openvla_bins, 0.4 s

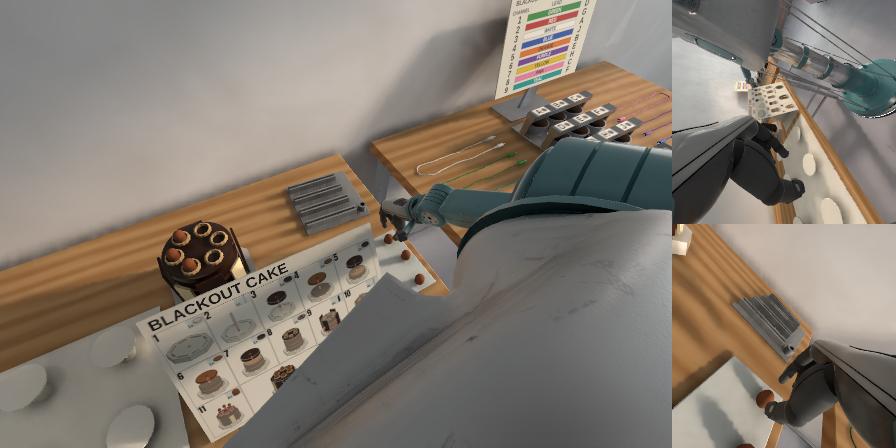R 144 16 879, 0 62 79, -49 -69 54, 19, tips 15 23 124, 15 70 126, 6 43 74. L -539 507 221, -29 22 93, -79 50 -36, 24, tips 15 -20 124, 15 -74 126, 7 -43 74. Base. Head -48 52. Camera 1609, 0 -61 -79

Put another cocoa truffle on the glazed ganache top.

128 133 135 128 128 128 49 128 128 128 128 128 128 128 128 128 128 128 128 128 128 128 63 128 128 128 128 128 128 128 128 128 128 128 128 128 128
